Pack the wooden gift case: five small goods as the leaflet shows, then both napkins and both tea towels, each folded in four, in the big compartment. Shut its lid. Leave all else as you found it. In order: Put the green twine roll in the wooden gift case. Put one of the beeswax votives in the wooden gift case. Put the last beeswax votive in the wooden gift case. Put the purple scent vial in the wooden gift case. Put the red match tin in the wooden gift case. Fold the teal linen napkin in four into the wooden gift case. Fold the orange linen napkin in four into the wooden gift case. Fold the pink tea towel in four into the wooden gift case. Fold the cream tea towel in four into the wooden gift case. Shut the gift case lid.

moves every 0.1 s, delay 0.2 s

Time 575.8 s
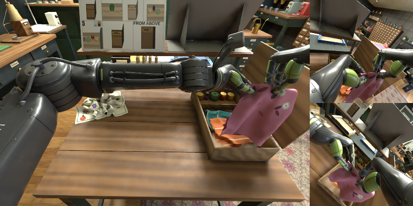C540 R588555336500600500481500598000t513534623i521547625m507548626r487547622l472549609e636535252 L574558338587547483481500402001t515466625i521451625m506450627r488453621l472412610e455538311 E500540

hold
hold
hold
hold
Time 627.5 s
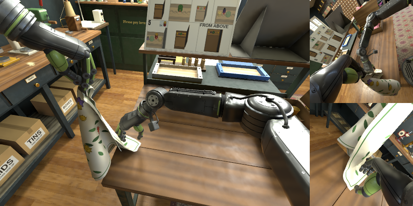C540 R482622339501600500400501494046t515516624i521577626m504578625r487578621l473580609e578560311 L461547321500600500410500456000t513446620i521452624m501445628r487453622l472451609e391525270 E500540

hold
hold
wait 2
R500506497501499500500
R498512495
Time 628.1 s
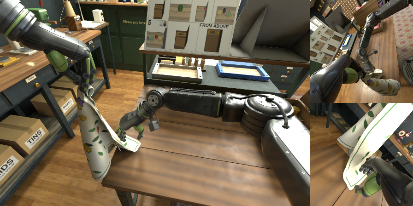C540 R482622339501600500400501494046t515516624i521577626m504578625r487578621l473580609e578560311 L461547321500600500410500456000t513446620i521452624m501445628r487453622l472451609e391525270 E500540

R497515493e477504502
R498513494e478502502
R500508496
R501504498
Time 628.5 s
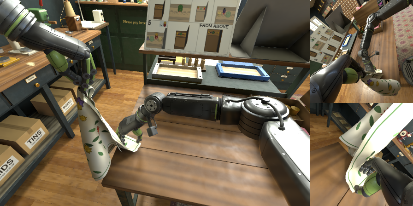C540 R481627338501600500400501493046t515516624i521577626m504578625r487578621l473580609e577562311 L461547321500600500410500456000t513446620i521452624m501445628r487453622l472451609e391526270 E500540

hold
hold
hold
hold
hold
